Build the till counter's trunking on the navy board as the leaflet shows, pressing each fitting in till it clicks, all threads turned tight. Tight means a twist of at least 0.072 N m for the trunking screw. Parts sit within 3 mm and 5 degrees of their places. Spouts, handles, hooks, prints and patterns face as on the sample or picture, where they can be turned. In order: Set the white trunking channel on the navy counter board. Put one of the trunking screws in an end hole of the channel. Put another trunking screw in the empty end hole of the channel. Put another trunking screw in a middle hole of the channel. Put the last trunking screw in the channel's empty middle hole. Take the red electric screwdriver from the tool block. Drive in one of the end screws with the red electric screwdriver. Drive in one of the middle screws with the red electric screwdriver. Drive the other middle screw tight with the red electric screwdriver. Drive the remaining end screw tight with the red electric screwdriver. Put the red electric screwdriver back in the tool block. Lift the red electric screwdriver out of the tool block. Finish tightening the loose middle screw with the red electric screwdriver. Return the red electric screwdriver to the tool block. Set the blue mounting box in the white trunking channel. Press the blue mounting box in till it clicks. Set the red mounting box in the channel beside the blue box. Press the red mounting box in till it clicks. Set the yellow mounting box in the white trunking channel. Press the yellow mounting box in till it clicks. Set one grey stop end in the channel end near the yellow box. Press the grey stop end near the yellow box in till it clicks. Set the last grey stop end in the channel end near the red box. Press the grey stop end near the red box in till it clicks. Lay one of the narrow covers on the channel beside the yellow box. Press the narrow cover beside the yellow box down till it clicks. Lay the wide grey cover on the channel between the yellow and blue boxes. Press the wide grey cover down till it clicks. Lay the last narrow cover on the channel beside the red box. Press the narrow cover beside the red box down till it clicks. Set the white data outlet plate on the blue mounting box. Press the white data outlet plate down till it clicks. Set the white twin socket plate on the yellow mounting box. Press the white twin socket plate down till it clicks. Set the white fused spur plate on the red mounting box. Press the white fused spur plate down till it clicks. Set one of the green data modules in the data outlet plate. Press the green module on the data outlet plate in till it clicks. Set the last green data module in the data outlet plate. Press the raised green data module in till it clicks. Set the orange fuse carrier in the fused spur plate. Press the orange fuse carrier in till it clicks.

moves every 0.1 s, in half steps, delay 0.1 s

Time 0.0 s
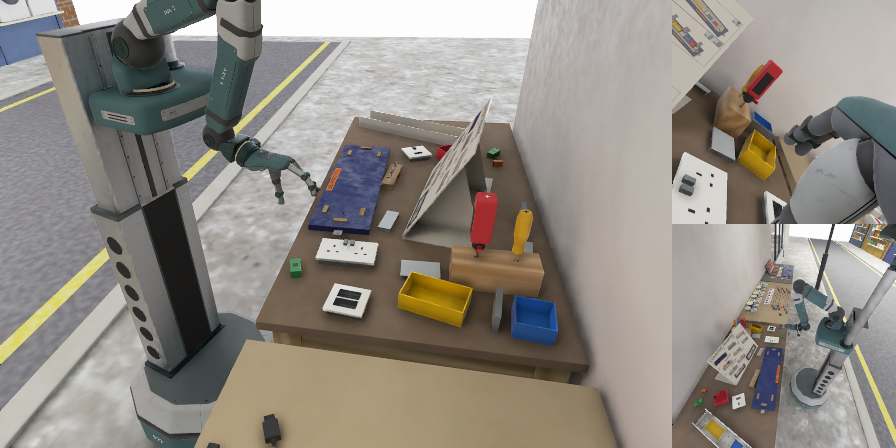C533 R470631485544588480576452456096t515488623i521606624m504606625e450515491

hold
R511502490498500502500
R525506478497500507500
R544512460496498513500
R560518446495498517500
R571518436493496521500
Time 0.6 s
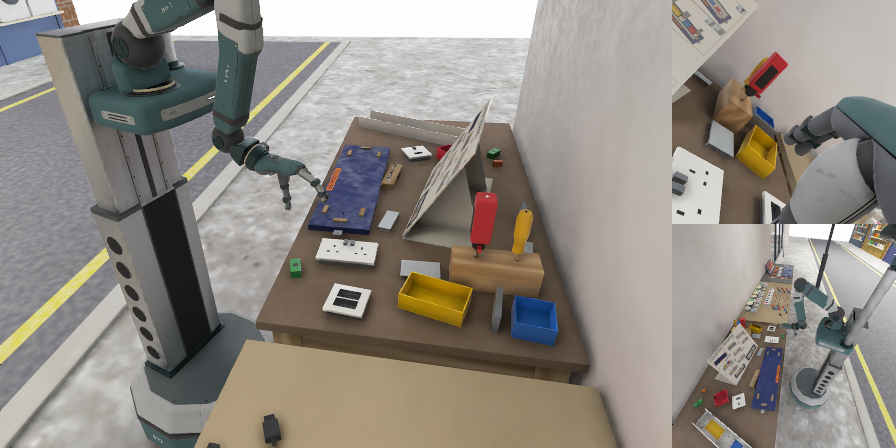C533 R477633479538590478580456458096t515488623i521606624m504606625e449512491

R574520433493494521500
R574518433493494521500
R569518438495494519500
R558514446496494515500
R546512456496496513500
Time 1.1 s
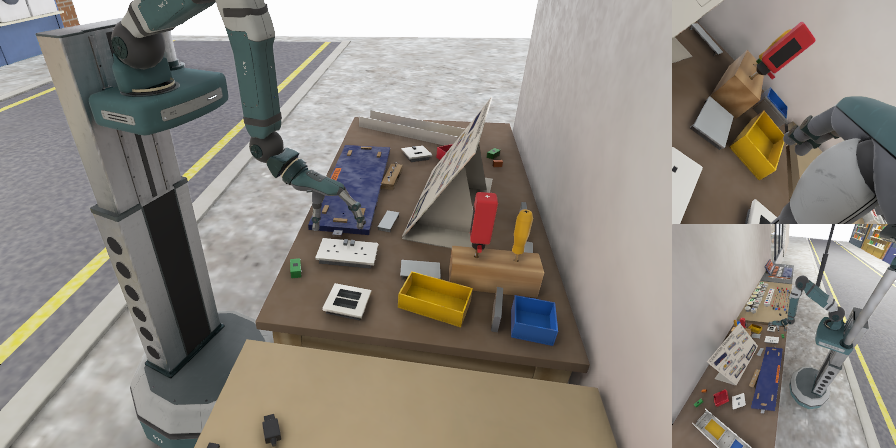C533 R497639461521594475589471465096t515488623i521606624m504606625e446510489

R528508473497496509500
R510502488
R502500498
hold
hold
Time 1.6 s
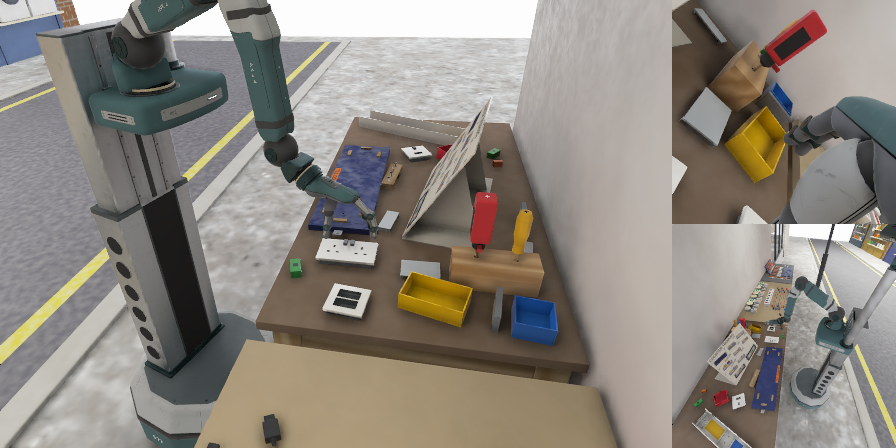C533 R501640457517595474591474466096t515488623i521606624m504606625e446511488

hold
Ri501500500
Ri502500500m501500500
Ri502500500m502500500
Rm502500500
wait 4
B499500503
B498500510
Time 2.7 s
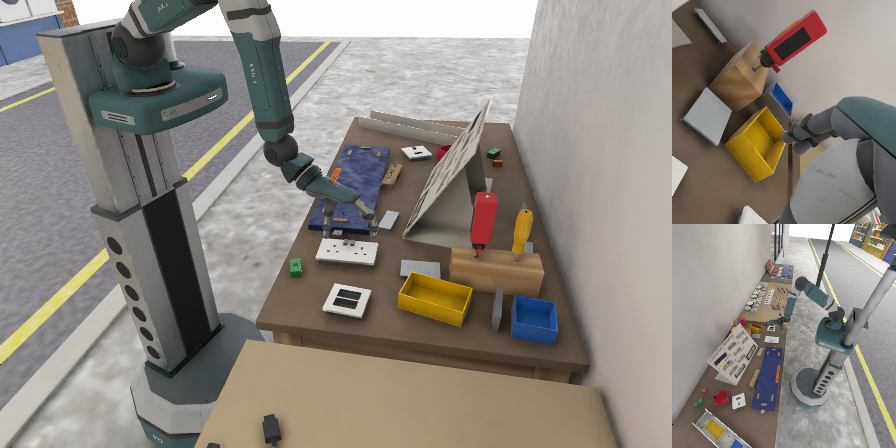C533 R501640457518595474591474466096t515488623i523606624m506606625e446511488

B496500521
B494500533
R500498502 B492500543
B490500551
R498500502 B489499559
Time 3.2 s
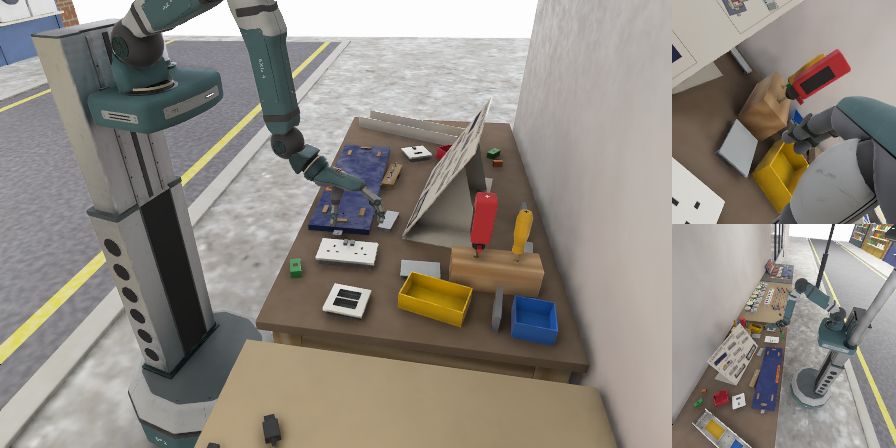C533 R506640474520595476594474477096t515488623i523606624m506606625e448511496

R498500502 B488499566
B486499571
B485499575
B485499578
R500500500 B485499580
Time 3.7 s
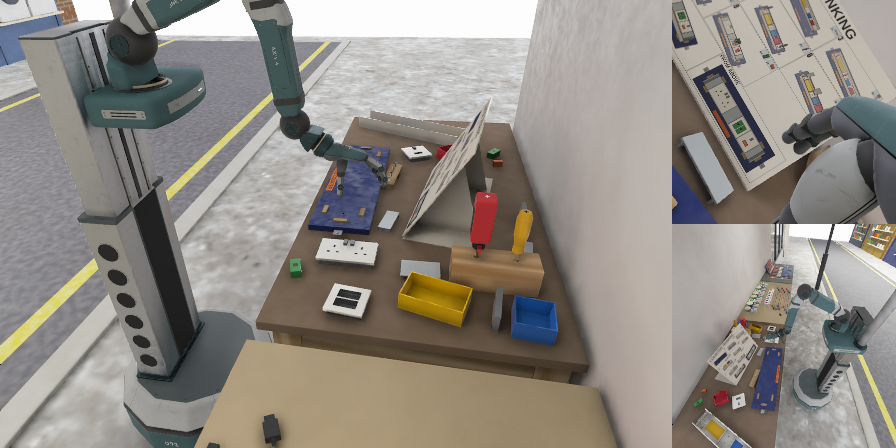C533 R510640514526595482597474502096t515488623i523606624m506606625e449511520

B484499580
B484499579
B485499577
B487499572
B488499566
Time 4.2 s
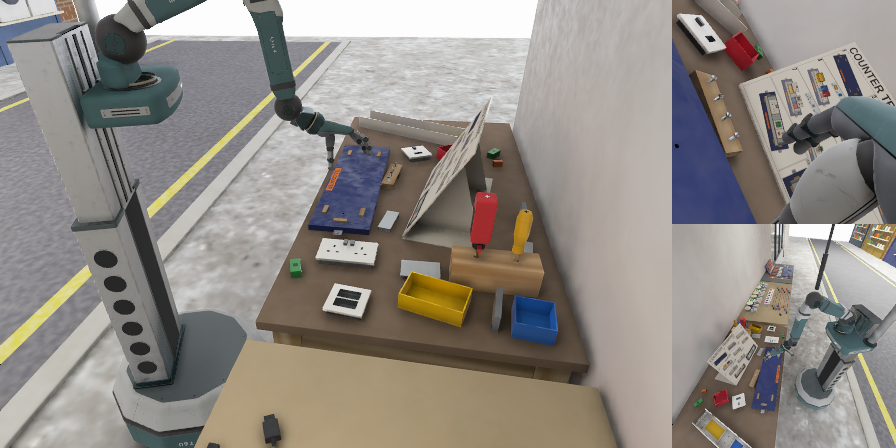C533 R502640560530595490592474530096t515488623i523606624m506606625e442511547

B489499559
B490499551
B491499541
R501500498 B493500533
B496500522
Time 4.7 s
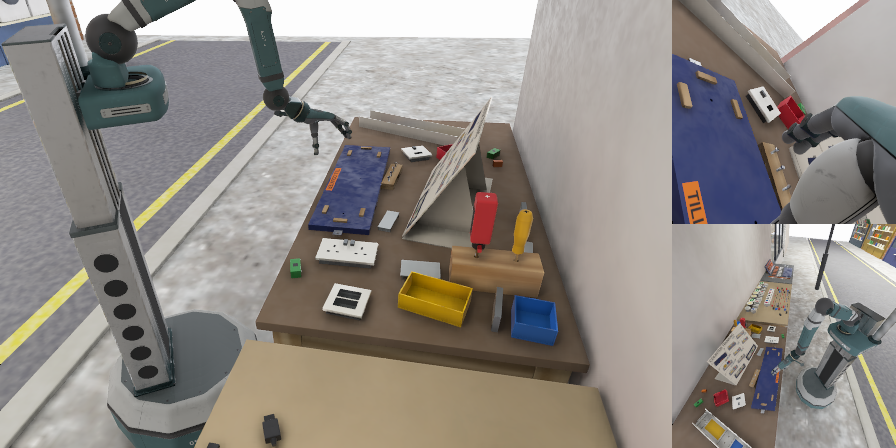C533 R490640587531595496584474547096t515488623i523606624m506606625e432511565

R501500498 B498500512
hold
R501500499
hold
hold
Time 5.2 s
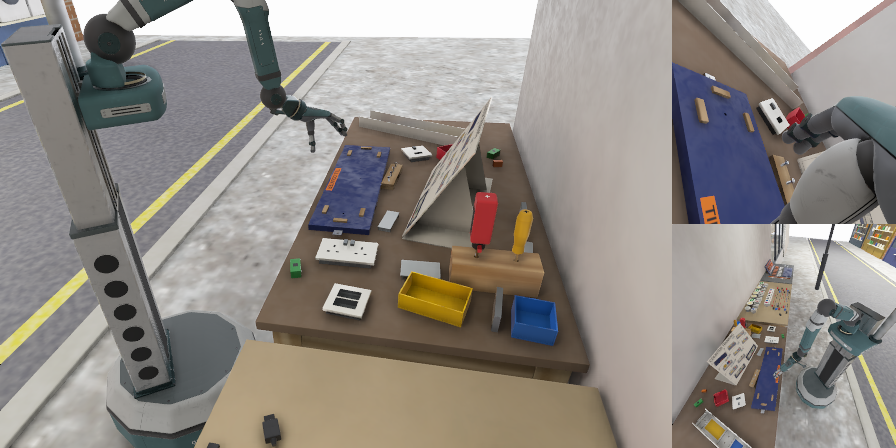C533 R488640591532595497583474550096t515488623i523606624m506606625e430511568

hold
B503500501
B511500506
B522500512
B534501519
B544501525
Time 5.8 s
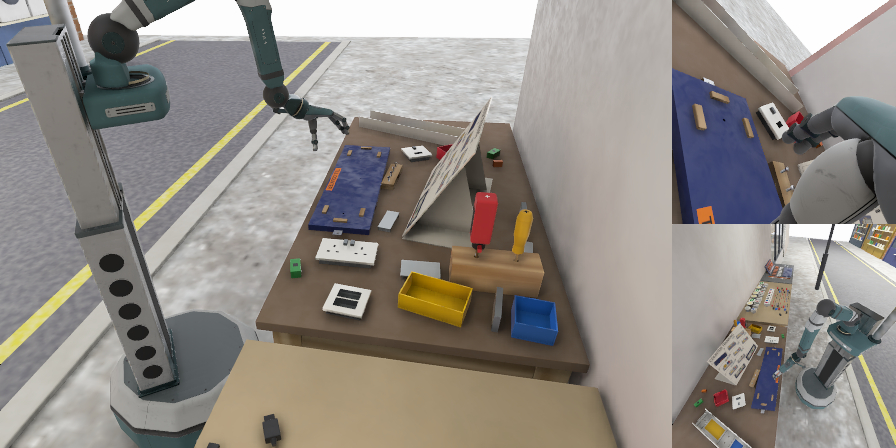C533 R490640595532595498582474551096t515488623i523606624m506606625e433511571

B552501528
R501500501 B559502531
B564502534
B566502534
B566502534
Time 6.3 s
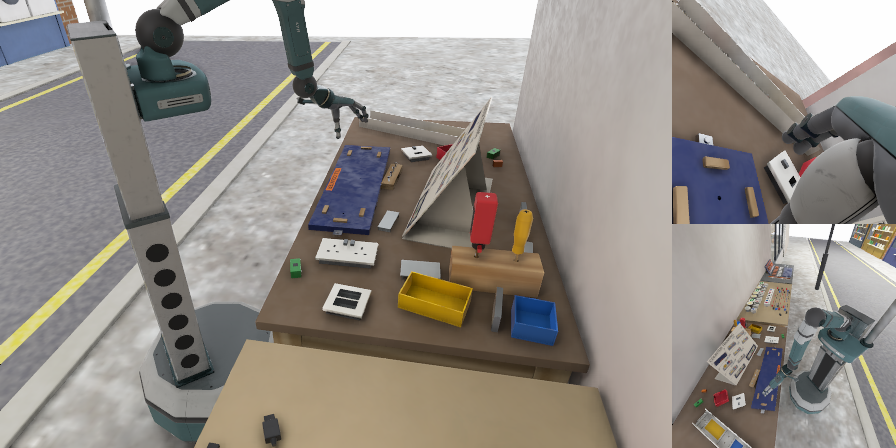C533 R510640623532595501576474560096t515488623i523606624m506606625e455511592

B564502534
B560502531
B554502528
B546501524
B536501518
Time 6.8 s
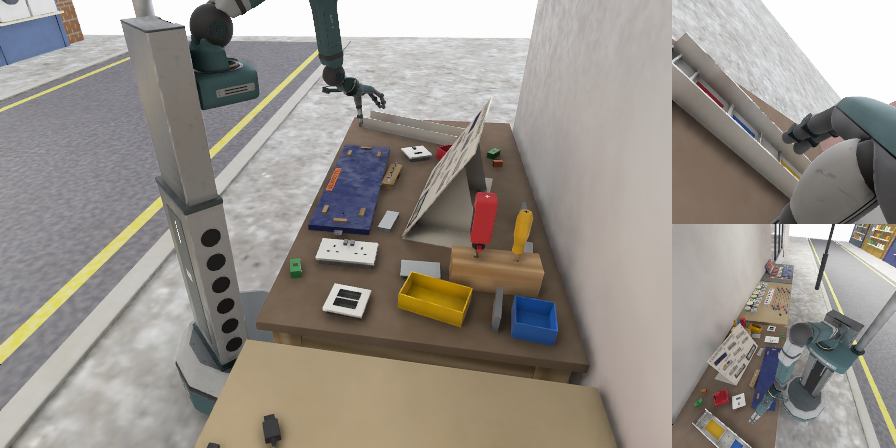C533 R528640657531595505568474568096t515488623i523606624m506606625e477511620

R498498497 B525501513
R498498497 B513501507
hold
hold
hold
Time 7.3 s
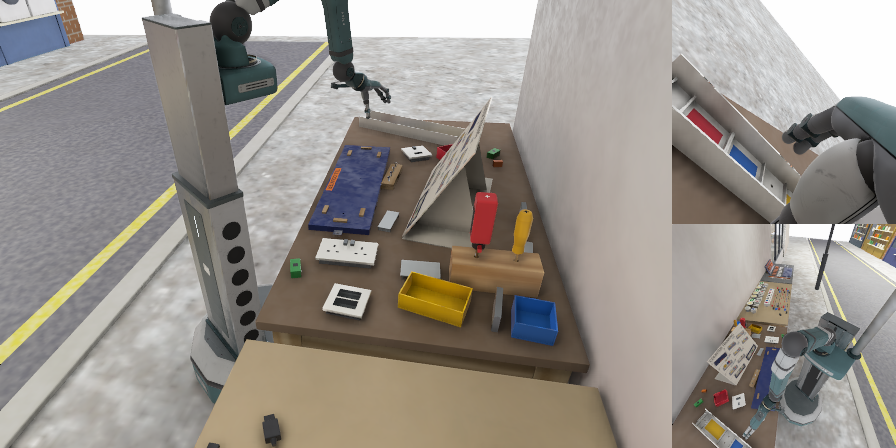C533 R534640669531595506565474571096t515488623i523606624m506606625e485511630

hold
hold
hold
hold
E492500
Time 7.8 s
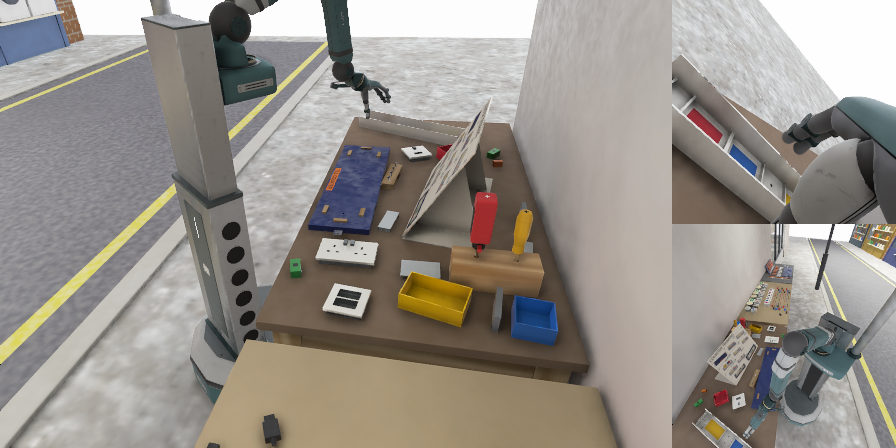C533 R534640668531595506565474571096t515488623i523606624m506606625e485511630

E471500
E439501
E405501
E379501
E365501
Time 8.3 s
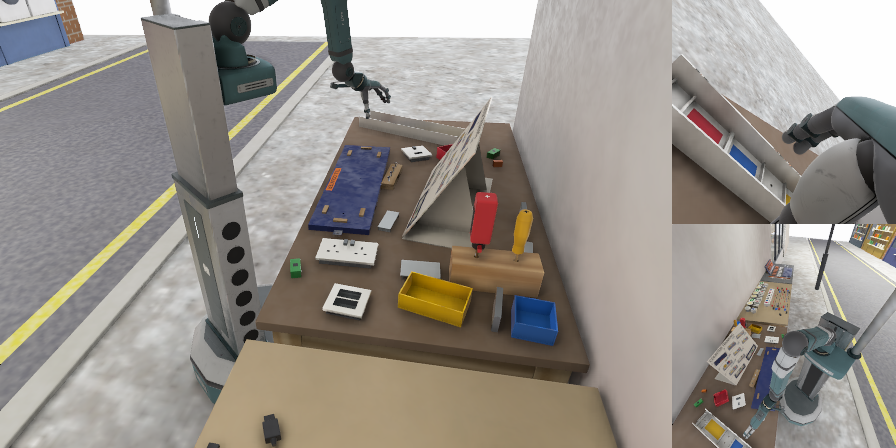C533 R534640668531595506565474571096t515488623i523606624m506606625e485511630

E366501
E380501
E408501
E444501
hold
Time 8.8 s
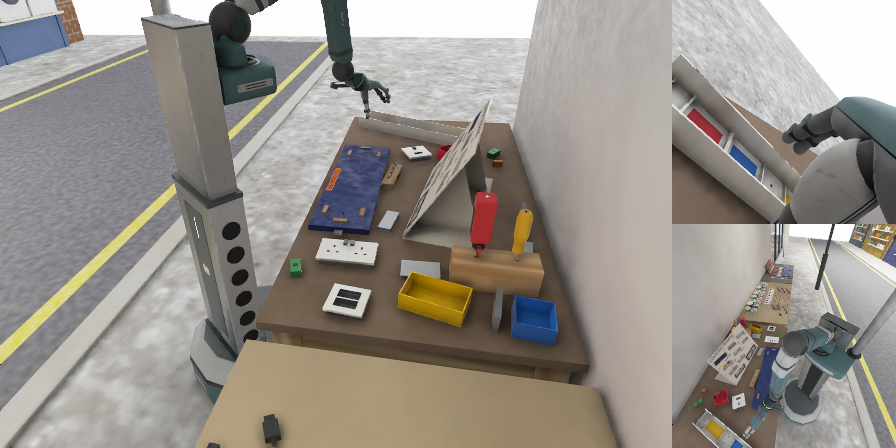C533 R534640668531595506565474571096t515488623i523606624m506606625e485511630

hold
hold
hold
hold
hold
R522504505496498500500
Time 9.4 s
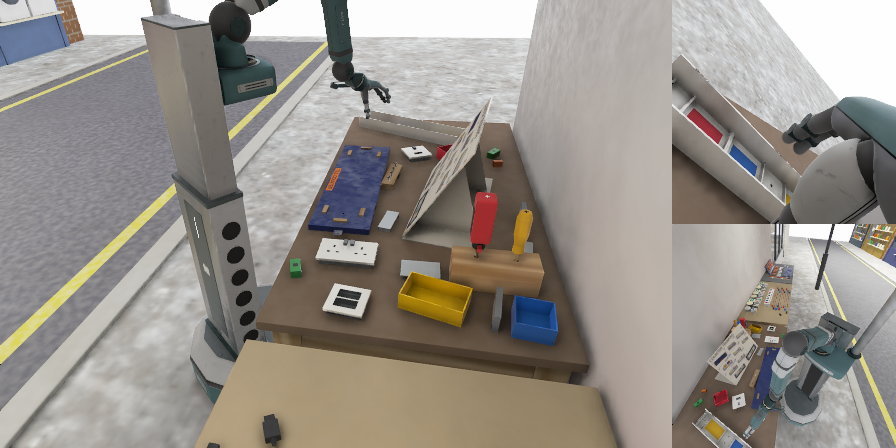C533 R534640668531595506565474571096t515488623i523606624m506606625e485511630

R545510512490498501500
R571516520486496503500
R589520527482494503500
R599522527480492505500
R601520527480492505500
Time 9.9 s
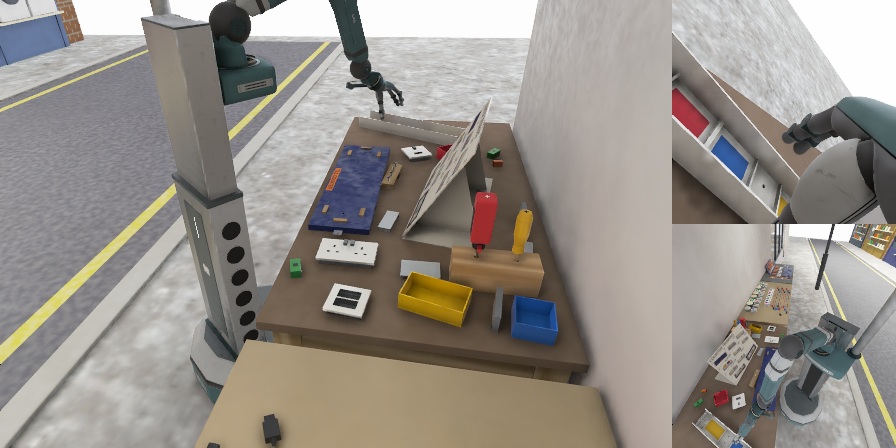C533 R550644673529596496563484576096t515488623i523606624m506606625e488516629

R593518525482492505500
R583516522486492503500
R565512517490494501500
R547510513492496502500
R524506507
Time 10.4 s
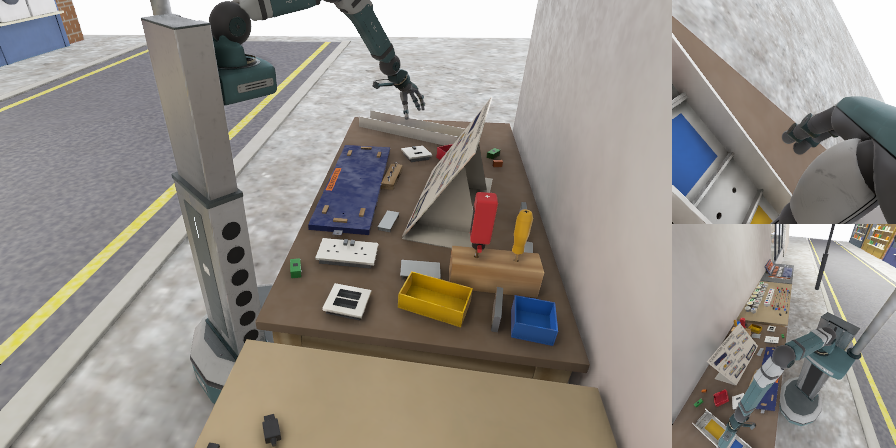C533 R572649678525595483558499581096t515488623i523606624m506606625e494532629

R508500502
R500498500
R500498500500500500500
hold
hold
R500518500
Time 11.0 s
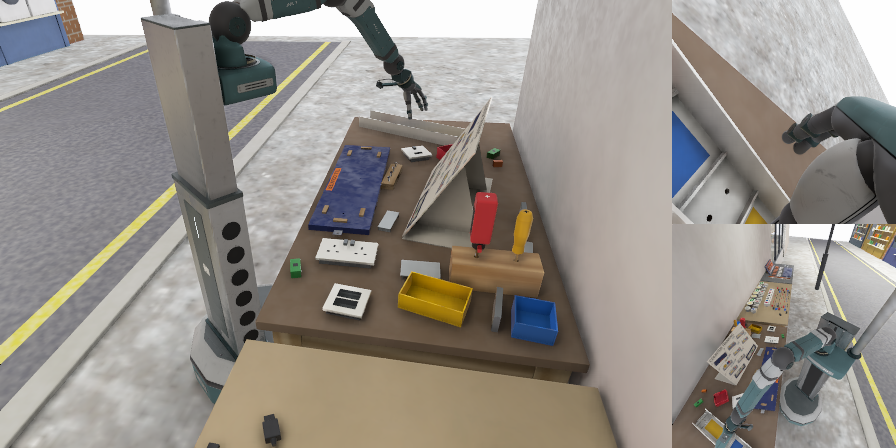C533 R574649679525595482558500581096t515488623i523606624m506606625e495535629

R500536500
R502546500
R502548500
R500540498
R500530498
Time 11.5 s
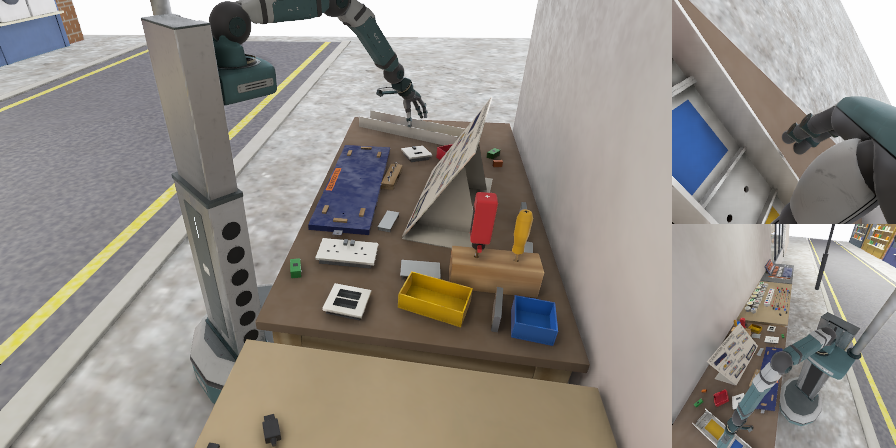C533 R574658679525595482558500581096t515488623i523606624m506606625e496543630

R500516500
hold
hold
hold
Rt500504501i500492501m500495500
hold
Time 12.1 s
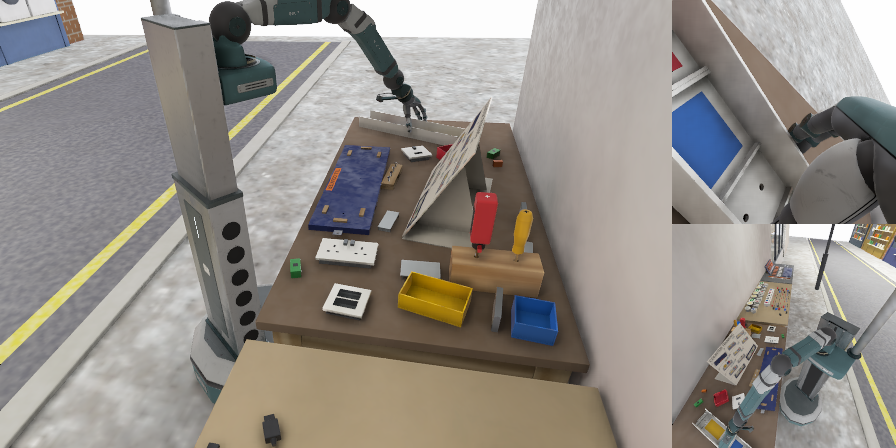C533 R574662679525595482558500581096t515488623i523605624m506606625e496547630

Rt500506501i501493501m500495500
Rt500502500i501501500m500495500
Rm500495500
Rm500495500
Rt500506501i500496501m500499500
Rt500514502i499492501m500496500
Rt500521503i499489502m500491501
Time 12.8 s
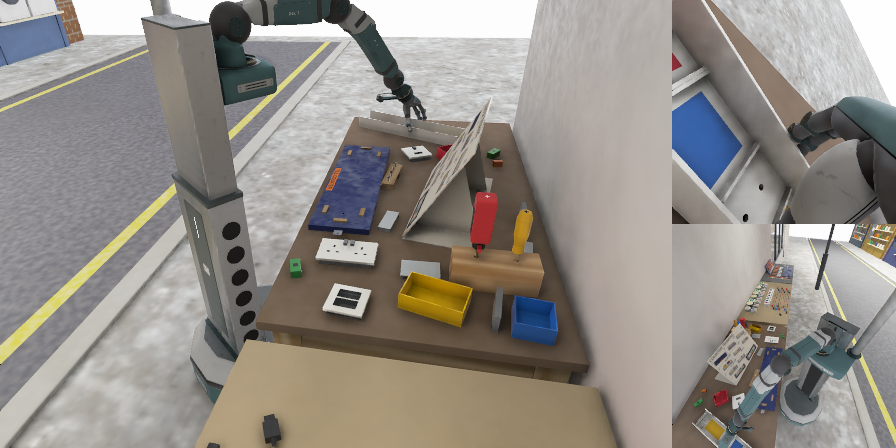C533 R574662679525595482558500581091t515493624i524600625m506598625e496547630

Rt500523502i499489502m500489500
Ri500489502m500489500
hold
Rm500489500
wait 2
R500482500
R500464500
R502448502
R498444500
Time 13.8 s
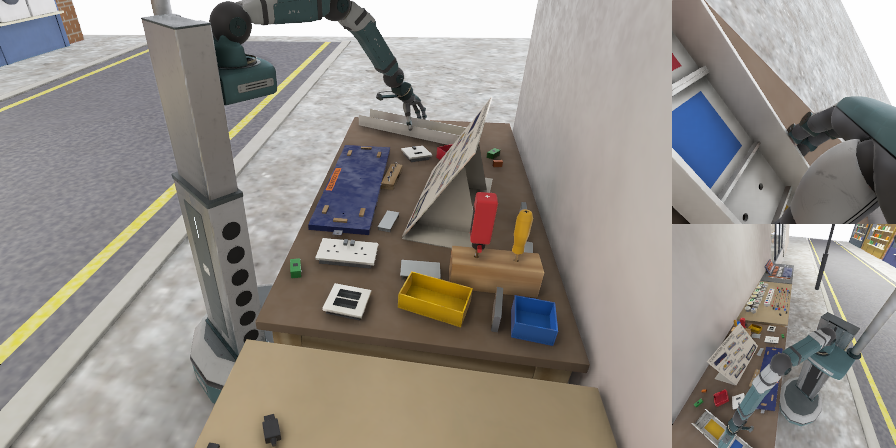C533 R574659679525595482558500581088t515496624i524599625m506598625e496544630

R500460500
hold
hold
hold
hold
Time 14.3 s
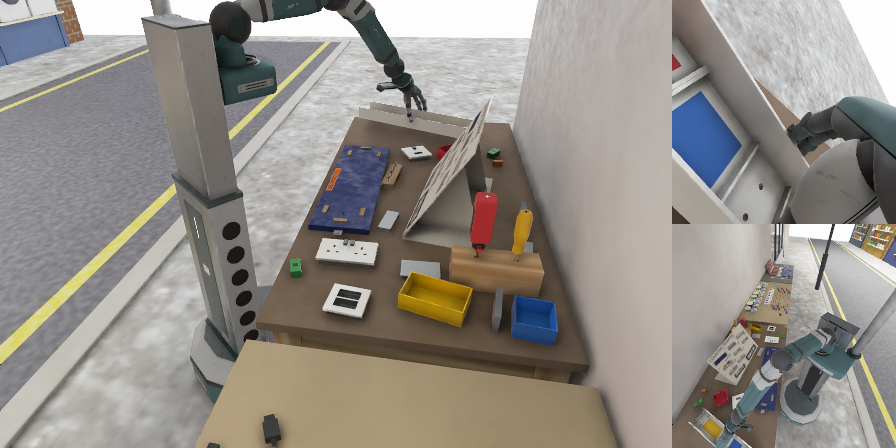C533 R574652679525595482558500581088t515496624i524598625m506598625e495538629

hold
R498496498
hold
hold
R500494500
hold
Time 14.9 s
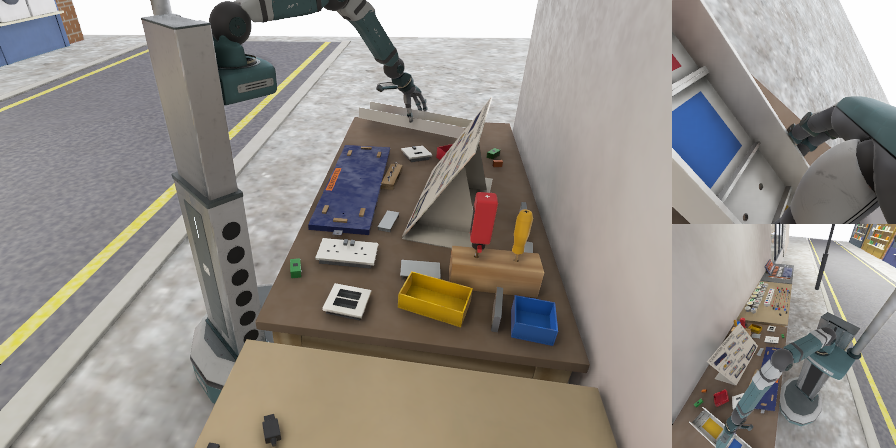C533 R574652678525595482558500581088t515496624i524598625m506598625e495537629

R500482500
R498456500
R498428500
R498404498500502502500
R490402491502508506500
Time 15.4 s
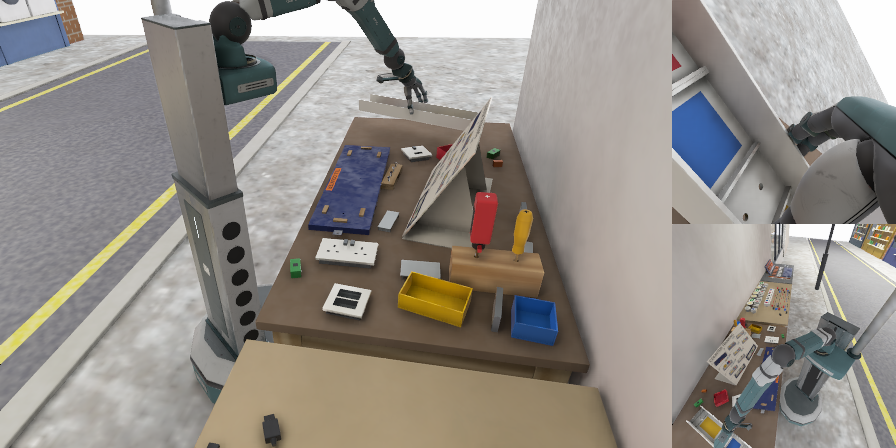C533 R574642678525595482558500581088t515496624i524598625m506598625e494531629

R481414481505516512500
R472442470507522518500
R468470466509526522500t501522502
R468492466509528522500
R468496466507530522500
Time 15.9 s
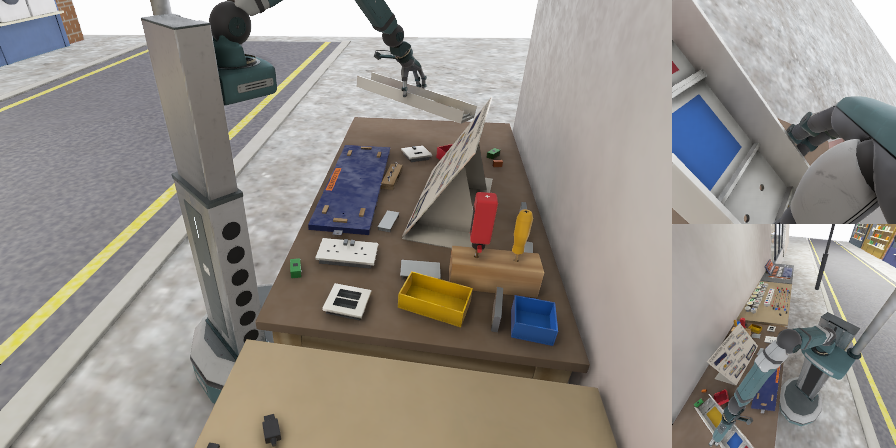C533 R567626672508599485571505570088t516496624i524598626m506598625e489513624

R468496466507530520500
R466496466507530520500
R466496466507530520500
R468498464505530520500
R468496466505530520500
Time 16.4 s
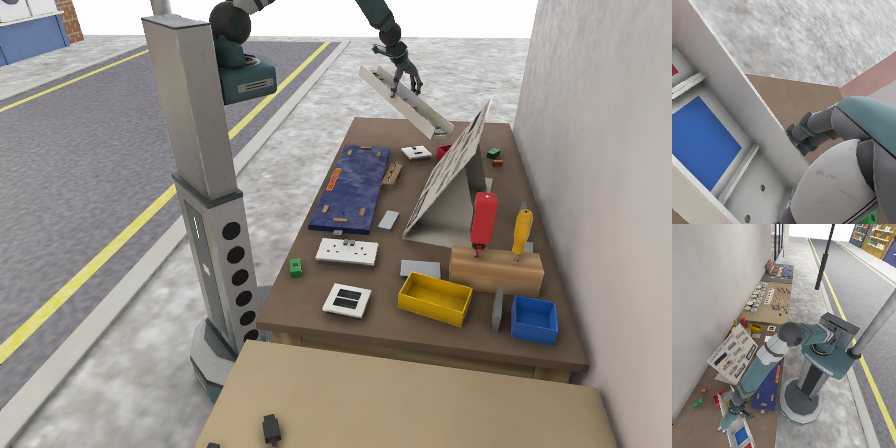C533 R557626664486599493586516548088t516496625i524598625m506598625e488507621

R466496466505530518500
R466496466505532518500
R466498466503532518500
R466498466503532518500
R466498466503532518500
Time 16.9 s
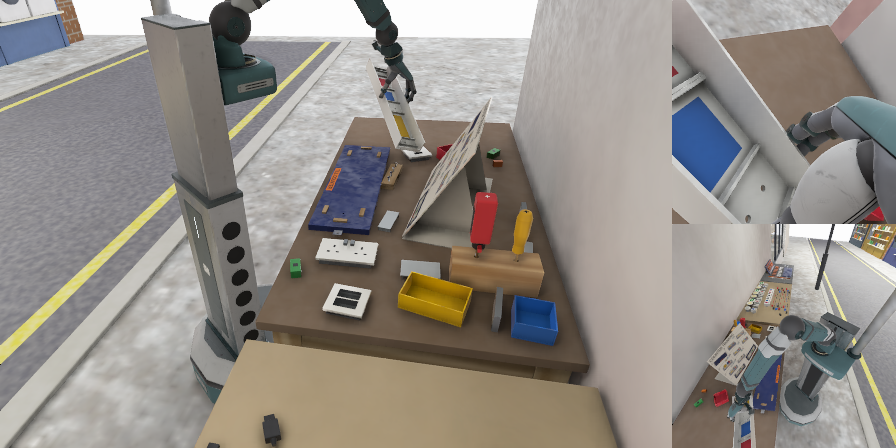C533 R547627655469595504593529522088t515496625i524599625m506598626e486502617

R466496466501532516500
R466496466501532516500
R466498466501532516500
R466498468501532516500
R464498468499534516500i499488502m500488500
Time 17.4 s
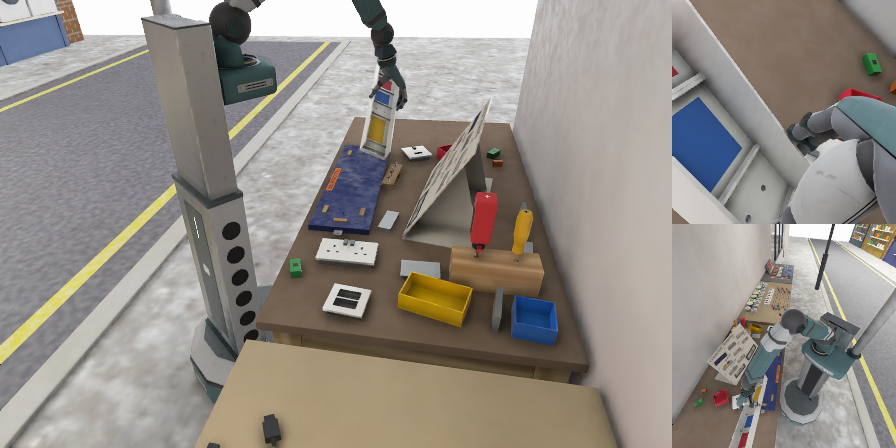C533 R538627646458589517590543494087t515496625i524599625m506598626e485498613

R464498466499534516500
R466498466499534514500
R464498466497532514500
R466498466497532514500
R466498466497534514500t502520502
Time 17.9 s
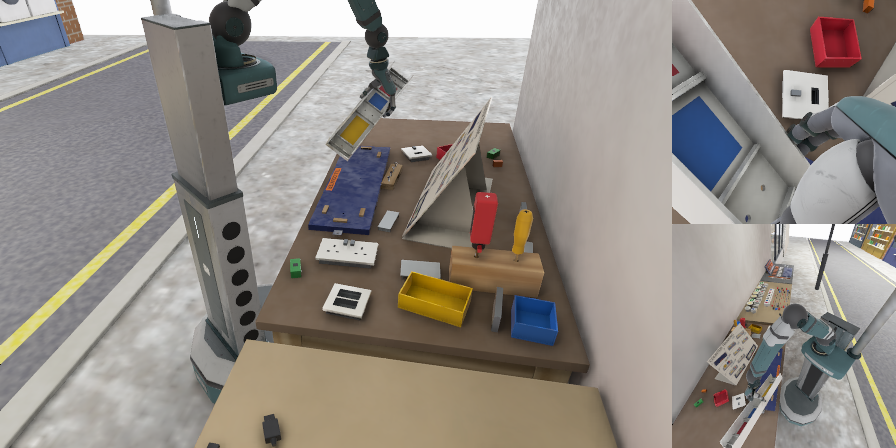C533 R528627638454584530577554467088t515496625i524599625m506598626e483494610

R464498466497534514500
R464496468495534514500
R464496468495534514500
R464498466495534514500
R464498466495532512500t499520501
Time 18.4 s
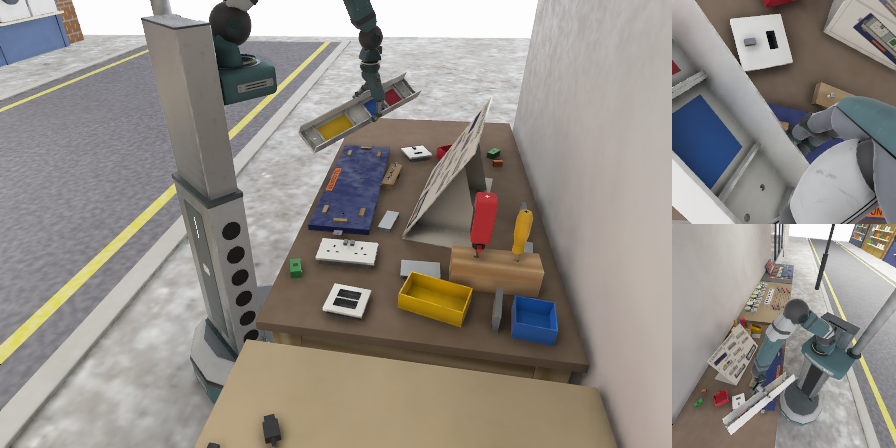C533 R517627629456579543553561441088t517496625i524599625m506598626e481491605

R464498468493532512500
R464498468493534512500
R464498466493534512500
R464496466491532512500
R464496468491532512500
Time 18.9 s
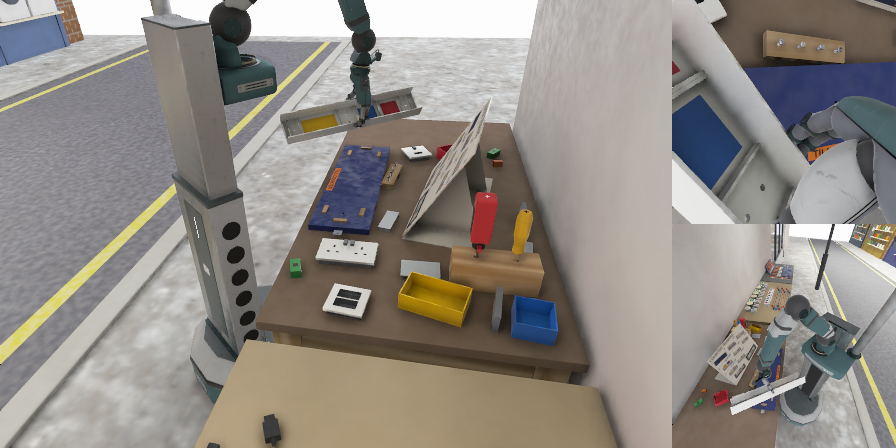C533 R509627621462578550528561426087t516496625i524599625m506598626e480489603

R464498468491534512500
R464498468489534511500
R464496468489532511500
R464496468489532511500
R464496470489532511500
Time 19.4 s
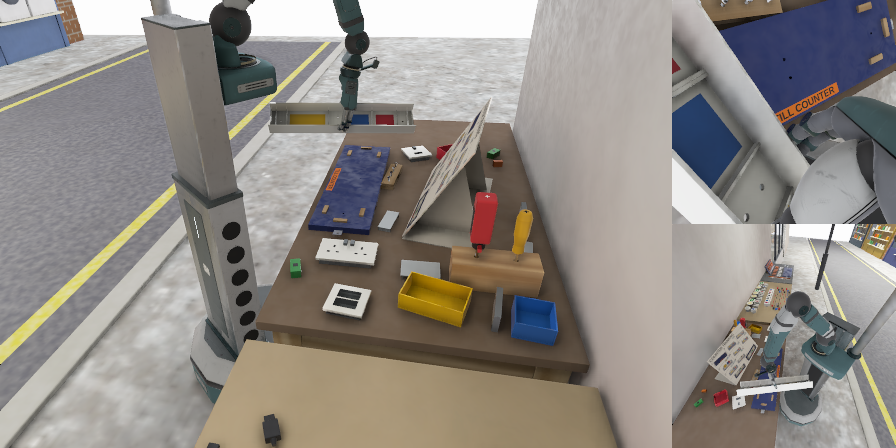C533 R499627613470579554497556417087t516496625i524599625m506598626e479487600

R464498470487532511500
R466498470487532509500
R464496470487532511500
R463496472487532511500
R463496472485532509500
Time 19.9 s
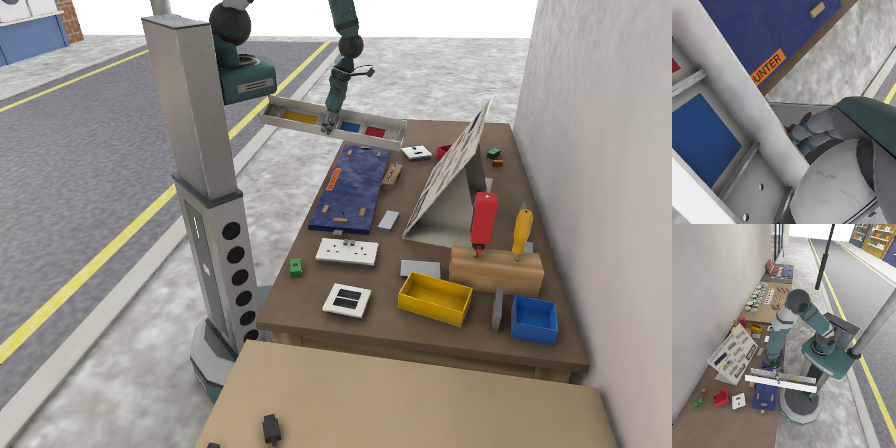C533 R490627605479582553466544417088t516496625i524599625m506598626e479486596

R463496472485532509500
R465496472485532511500
R467496472485530511500
R465496474485530511500
R465498474483530511500
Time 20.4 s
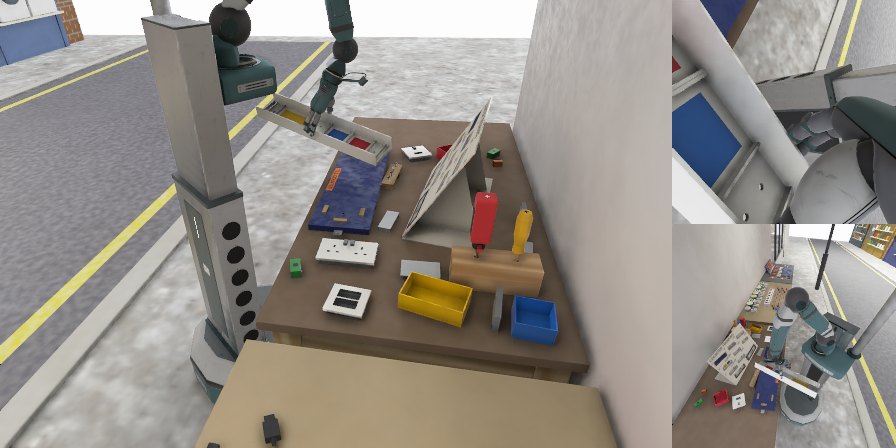C533 R480627596486588546436527428088t516496625i524599625m506598626e479486592

R465498474483530511500
R467496474483530509500t498520502
R467496474483532509500
R467498476483530511500
R467500476483530511500
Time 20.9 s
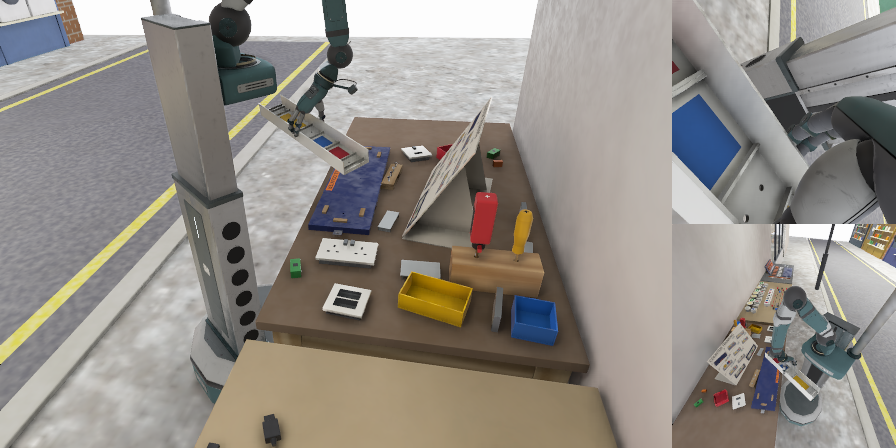C533 R472627590489592537417512445088t515496625i524598626m506598626e480487588

R473512479485528511500
R477534481487524509500
R485550489492516506500
R494552496
R500538500
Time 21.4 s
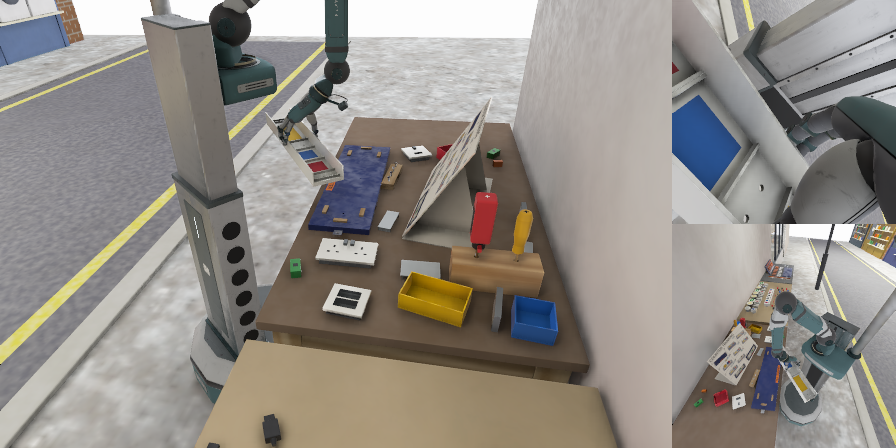C533 R466635585489595529407500463088t515495625i524598626m506598626e488495584

hold
hold
R500496500
hold
hold
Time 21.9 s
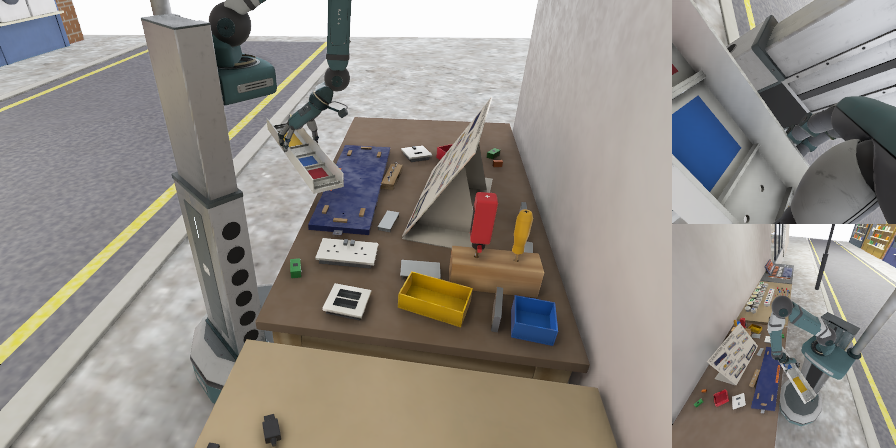C533 R466639585489595529407500463088t515495625i524598626m506598626e492500584

Rt500521501i499489501 B500500499
B504500493
B512500480
B520499463
R504498502 B528498444
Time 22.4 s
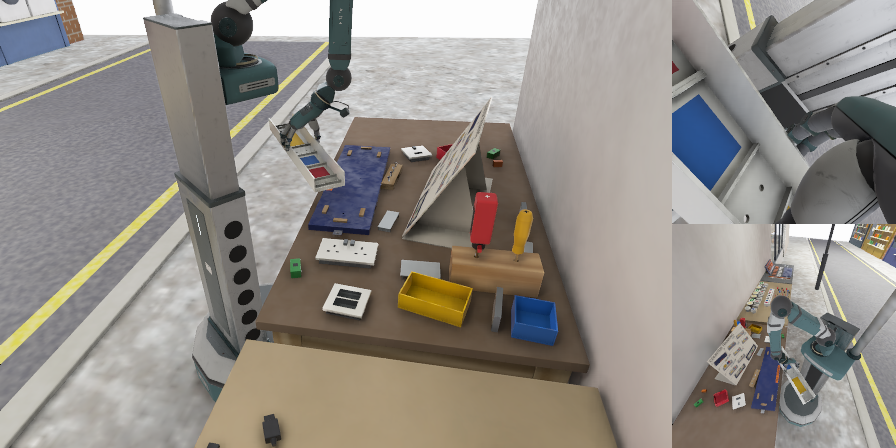C533 R468639585490595529407501464087t515496624i524598625m506598626e494500584

B535497431
B540496422
B544495417
B547495415
B547495417
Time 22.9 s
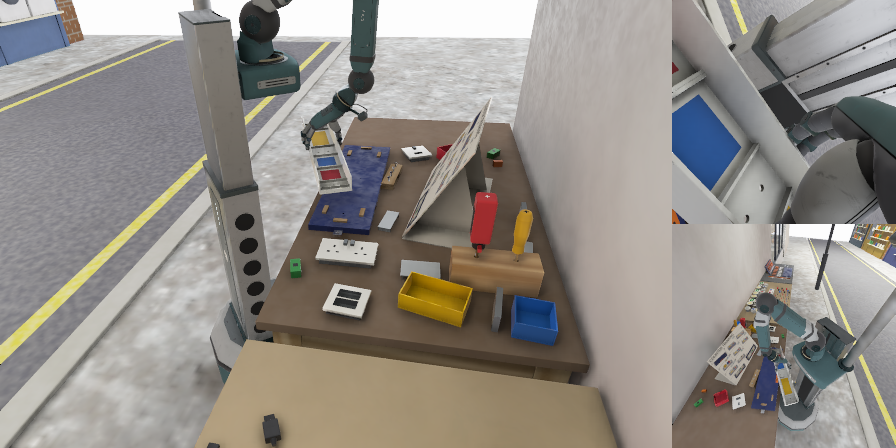C533 R486639583497595531401501488087t515496624i524598625m506598626e510500576

Rt501521502 B545495421
B541495428
B537495438
B531496450
B523497465
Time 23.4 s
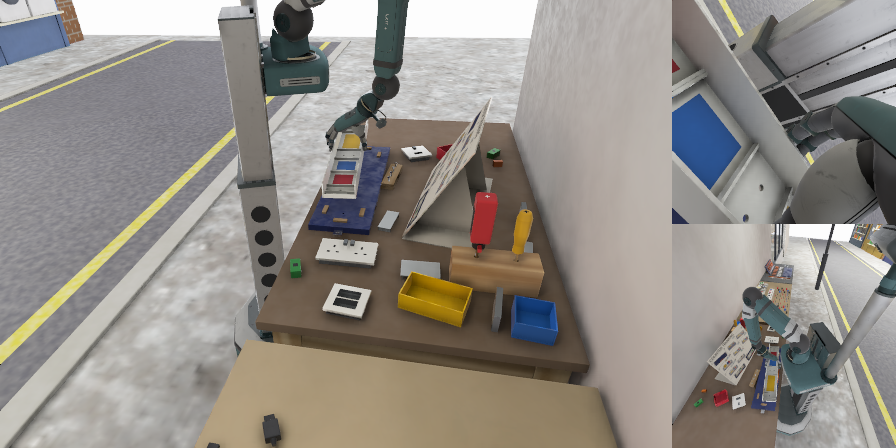C533 R506639574505595530401500516087t516495624i524598625m506597626e528500560

B515497479
B507497492
hold
R498496501
hold
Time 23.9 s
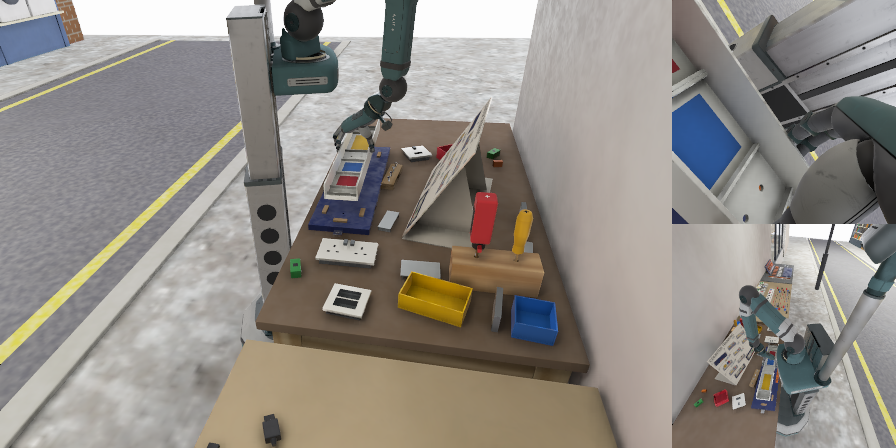C533 R509639573506595530402500519087t516495624i524598625m506597626e531500557

hold
R500512500 B500500500
R499526498
R499538498500502500500
R499544498
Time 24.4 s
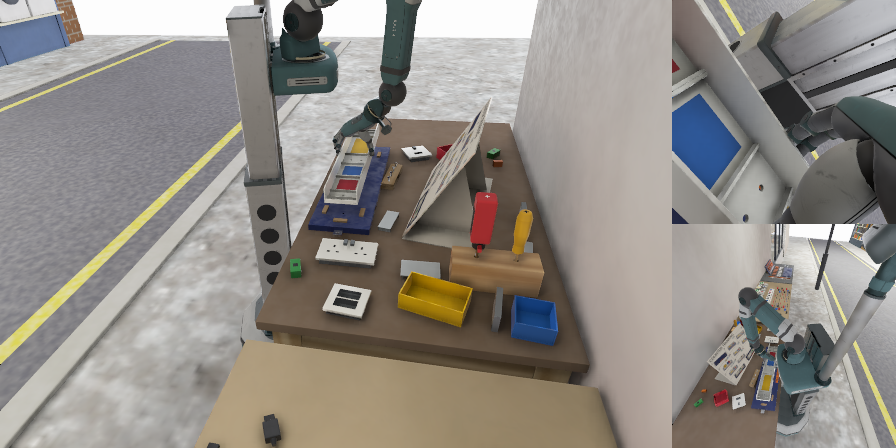C533 R509643573506595530402500520087t516495624i524598625m506597626e532503556

R501540497498502501500t499521502
R499530498
R500514500
R498502501500500500500
R500496500
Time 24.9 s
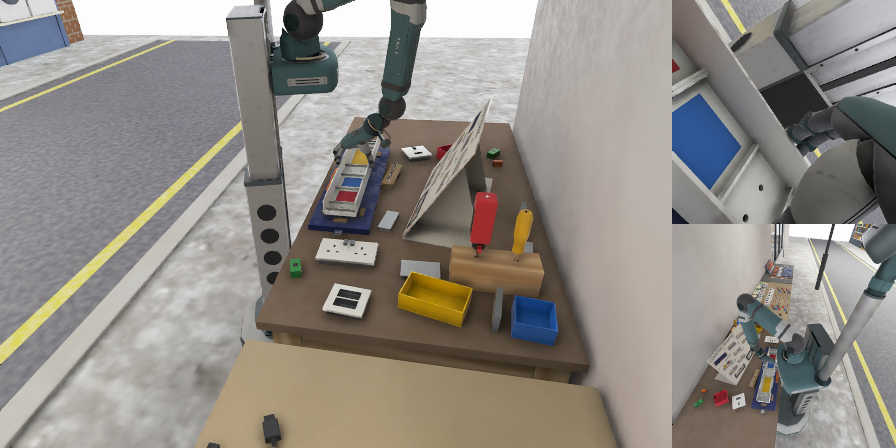C533 R509652572506595530402500521087t516495624i524598625m506597626e537512553

hold
hold
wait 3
Rt498521502
hold
hold
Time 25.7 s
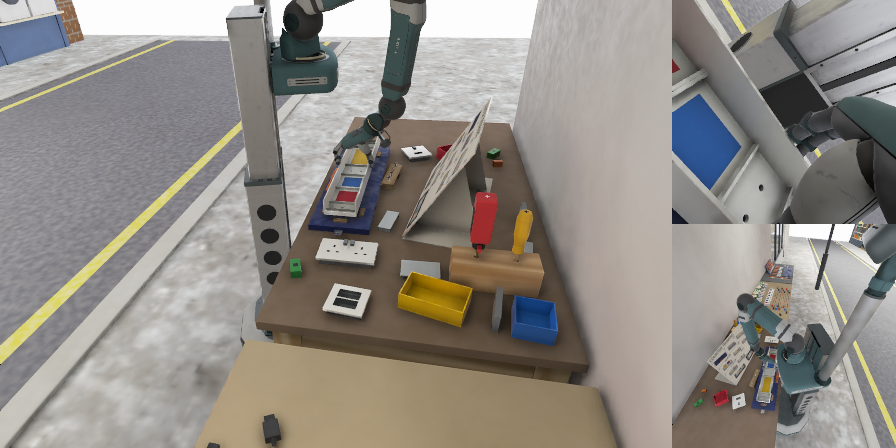C533 R509652572506595530402500521087t516495624i524598625m506597626e537512553

R501498502499500498500
R501498502498500497500
R499498503497500495500
R499500503497500495500
R498500504497498495500
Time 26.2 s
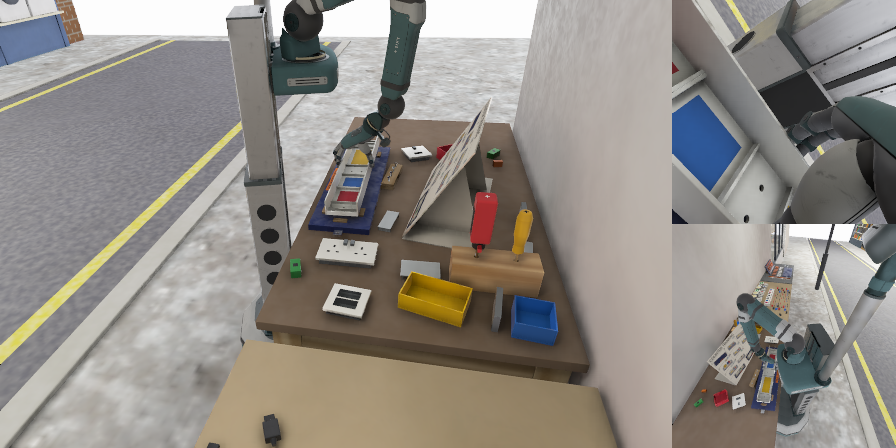C533 R509652573508596528402502520087t515495624i524598625m506597626e537512553

R499498503497498495500
R498498501497500495500
R498500501498500497500
R499502503498500497500
R499506503498500497500
